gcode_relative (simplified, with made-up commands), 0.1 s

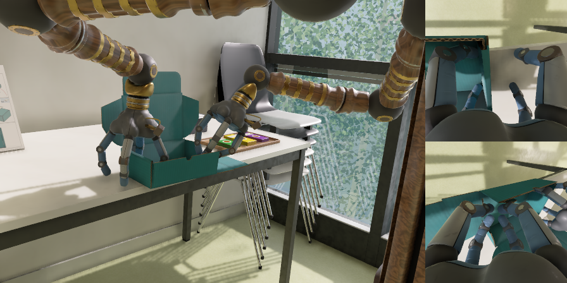R 609 -124 797, 16 56 -81, 71 51 49, 21, tips 0 -20 179, 18 0 178, 0 21 179, -20 0 179. L 663 112 766, 2 9 -100, -66 75 6, 116, tips 0 65 179, 65 2 179, -2 -71 179, -64 0 179. Base. Camera -200 715 1128, 66 -71 -24, -72 -69 6

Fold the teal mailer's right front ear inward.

T1 G91 G1 X0.0 Y0.0 Z0.0 A0.0 B0.0 C0.0 S20.5
T1 M100 (index) 0.1 -0.2 1.0
T2 G91 G1 X0.0 Y0.0 Z0.0 A0.0 B0.0 C0.0 S99.0
T2 M100 (middle) 0.2 1.2 -0.2
